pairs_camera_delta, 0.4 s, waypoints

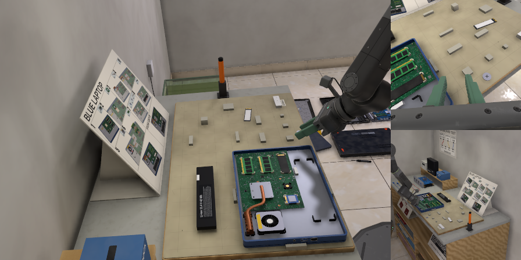R 304 3 1118, -58 41 70, 50 -50 71, 33. Base. Camera 724, -10 -83 -55

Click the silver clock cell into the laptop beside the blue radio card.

position x=+23 y=-26 z=+64 rotation rx=+1.9 ry=+9.9 rz=+4.7 | base forward=+0 left=+0 turn_left=+0.0
